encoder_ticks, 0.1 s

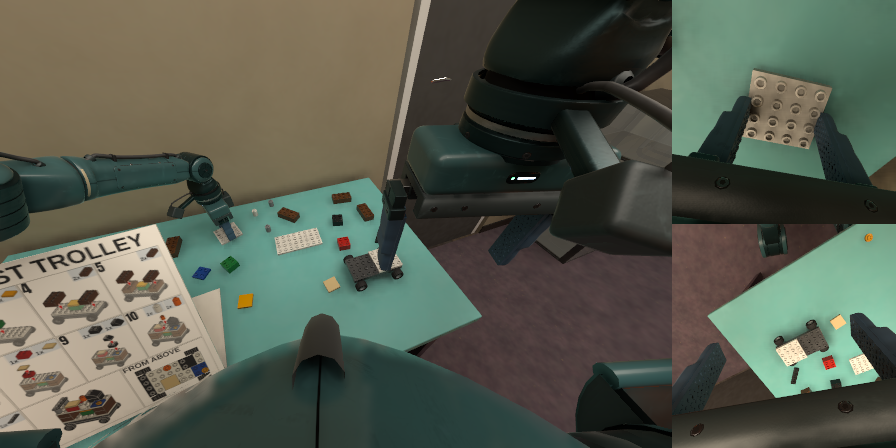R joints 114 39 -70 132 -52 101 -80, 240 -121 319, 0 0 -100, 0 100 0, 110. L joints 92 34 -120 63 106 -65 -27, 574 293 19, 0 0 -100, 78 62 0, 57. Torso joints 292. Base. Head -3 46. Camera 110 -4 501, 70 -4 -72, -5 -100 0
3345,2496,1250,3554,1457,3201,1141,110,3098,2440,677,2764,3256,1309,1738,57,292,0,0,2048,2013,2568

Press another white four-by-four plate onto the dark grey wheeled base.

3345,2496,1250,3554,1458,3201,1141,110,3126,2452,685,2790,3255,1279,1750,47,292,0,0,2048,2014,2568
